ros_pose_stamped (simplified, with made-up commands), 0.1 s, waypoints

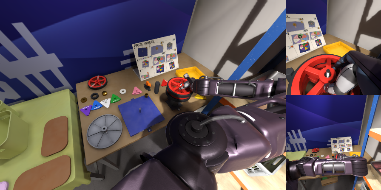R 224 -549 190, 56 1 -83, 1 -100 0, 19, tips 12 16 104, 12 59 105, 6 37 53, -9 36 47, -18 35 43. Base. Head -48 50. Camera 100 -61 638, 43 -48 -77, -74 -67 0
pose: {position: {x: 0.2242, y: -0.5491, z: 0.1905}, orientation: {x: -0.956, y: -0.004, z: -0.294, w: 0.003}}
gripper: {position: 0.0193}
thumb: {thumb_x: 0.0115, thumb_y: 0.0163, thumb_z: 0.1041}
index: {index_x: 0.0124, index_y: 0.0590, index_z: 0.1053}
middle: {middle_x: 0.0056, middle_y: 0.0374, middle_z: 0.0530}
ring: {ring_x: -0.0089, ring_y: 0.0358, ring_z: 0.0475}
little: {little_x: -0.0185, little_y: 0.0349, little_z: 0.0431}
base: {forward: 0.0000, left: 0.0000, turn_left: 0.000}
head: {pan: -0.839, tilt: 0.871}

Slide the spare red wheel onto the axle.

pose: {position: {x: 0.2239, y: -0.5485, z: 0.1819}, orientation: {x: -0.958, y: -0.005, z: -0.288, w: 0.002}}
gripper: {position: 0.0055}
thumb: {thumb_x: 0.0128, thumb_y: 0.0283, thumb_z: 0.1016}
index: {index_x: 0.0141, index_y: 0.0487, index_z: 0.1030}
middle: {middle_x: 0.0056, middle_y: 0.0373, middle_z: 0.0542}
ring: {ring_x: -0.0090, ring_y: 0.0360, ring_z: 0.0474}
little: {little_x: -0.0174, little_y: 0.0340, little_z: 0.0446}
